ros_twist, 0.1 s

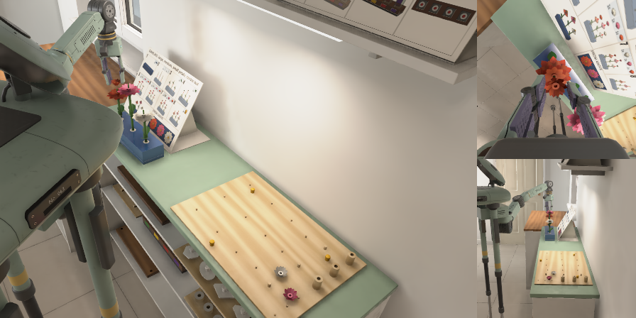R 799 228 239, -1 -9 -100, 33 -94 8, 37. Base. Camera -362 -563 878, 78 19 -59, 29 -95 7

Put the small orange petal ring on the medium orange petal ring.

twist: {linear: {x: -0.006, y: 0.002, z: -0.012}, angular: {x: 0.00, y: 0.00, z: 0.00}}
gripper: {position: 0.034}
cmd_vel: {linear: {x: 0.000, y: 0.000}, angular: {z: 0.00}}
